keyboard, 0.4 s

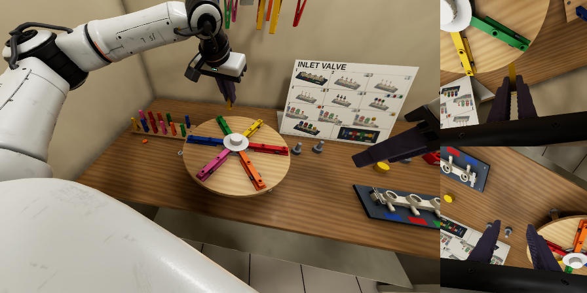R 292 209 175, 8 93 36, -99 13 -10, 50. L 35 248 477, 25 87 43, -86 0 51, 11. Base. Head 28 46. Camera 444, 0 72 70, 100 0 0

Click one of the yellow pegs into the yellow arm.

L> d94 f5 s28 e9 x11
